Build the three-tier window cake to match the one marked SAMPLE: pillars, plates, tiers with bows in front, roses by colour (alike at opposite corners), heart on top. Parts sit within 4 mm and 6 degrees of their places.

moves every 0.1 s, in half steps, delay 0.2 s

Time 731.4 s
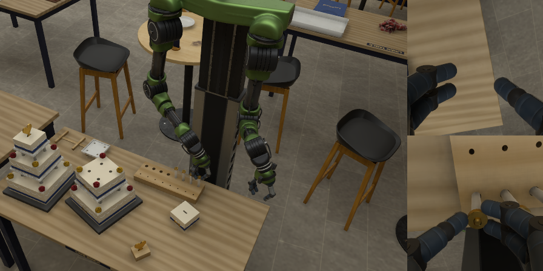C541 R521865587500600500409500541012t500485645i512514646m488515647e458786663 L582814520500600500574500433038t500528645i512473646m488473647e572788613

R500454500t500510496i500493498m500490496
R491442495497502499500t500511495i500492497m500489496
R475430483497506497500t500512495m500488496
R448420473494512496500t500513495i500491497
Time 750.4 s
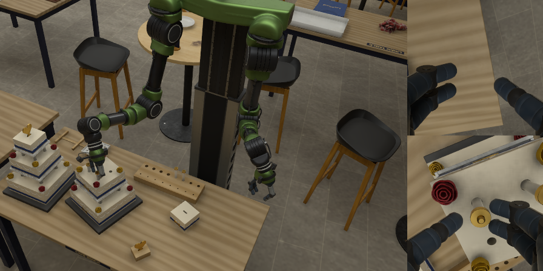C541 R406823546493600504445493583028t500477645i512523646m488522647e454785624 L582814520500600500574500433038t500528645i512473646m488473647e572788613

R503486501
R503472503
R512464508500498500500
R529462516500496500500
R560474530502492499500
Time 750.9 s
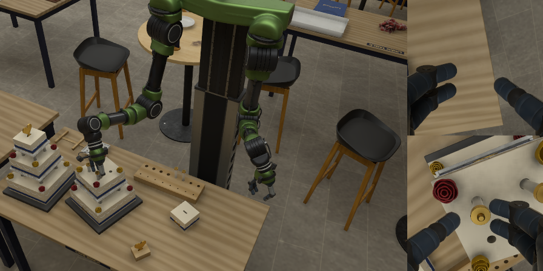C541 R406821547493600504445493583029t500476646i512523646m488522647e454785623 L582814520500600500574500433038t500528645i512473646m488473647e572788613

R589488541502486499500
R615504551502482499500
R630512556501478497500
R637520557501476497500
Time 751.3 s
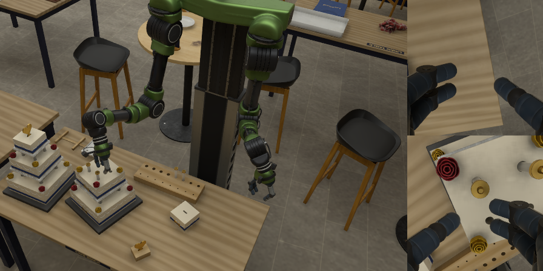C541 R415817551493600504441493580029t500476646i512523646m488522647e460787630 L582814520500600500574500433038t500528645i512473646m488473647e572788613

R640524558500476496500
R639530556500476496500
R639532556500476496500
R639534556500476496500
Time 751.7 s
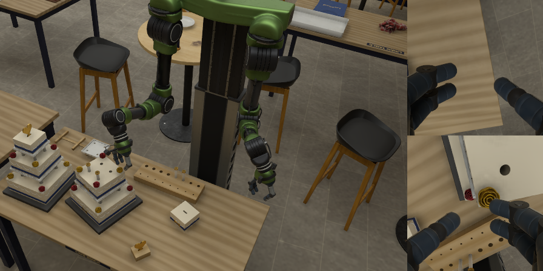C541 R437820559493600503431493572029t500476646i512523646m488522647e471789643 L582814520500600500574500433038t500528645i512473646m488473647e572788613

R637536557500476496500
R637538557500474496500
R636540555500474496500
R636540555499474494500
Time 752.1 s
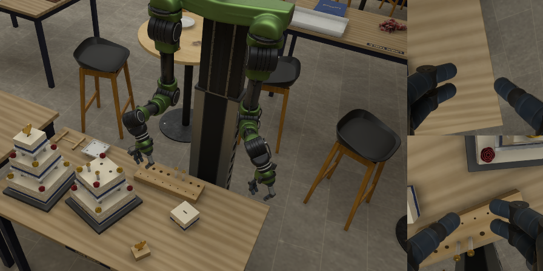C541 R459826568494600503422494563029t500476646i512523646m488522647e475788659 L582814520500600500574500433038t500528645i512473646m488473647e572788613

R636540555499474494500
R638542554499474494500
R638542554498474496500
R638542554498474496500
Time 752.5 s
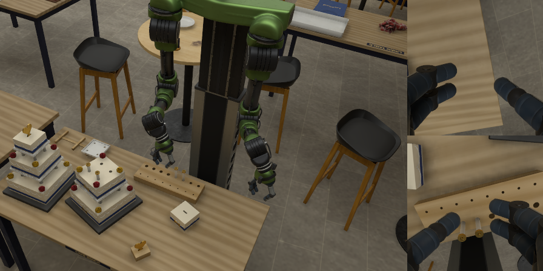C541 R480832576496600502414495551029t500476646i512523646m488522647e471785670 L582814520500600500574500433038t500528645i512473646m488473647e572788612

R638542554498474496500
R638544554499474494500
R637544552499474494500
R637544552499474494500
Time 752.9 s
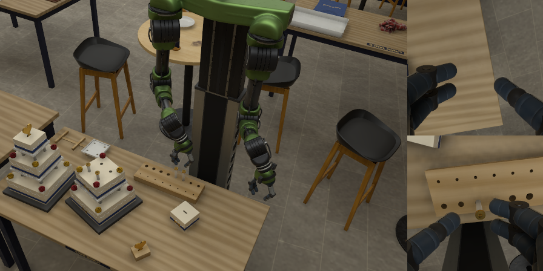C541 R502839584496600501408496538029t500476646i512523646m488522647e460784672 L582814520500600500574500433038t500528645i512473646m488473647e572788613

R637542552500474496500
R629540549500476496500
R615534543500478496500
R592528533500484496500
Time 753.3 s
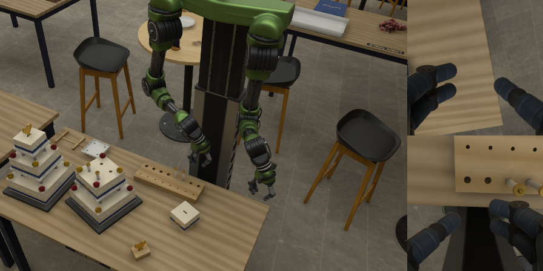C541 R523846592498600501403498524029t500476646i512523646m488522647e455786663 L582814520500600500574500433038t500528645i512473646m488473647e572788613

R566518525500488496500
R540510515
hold
hold
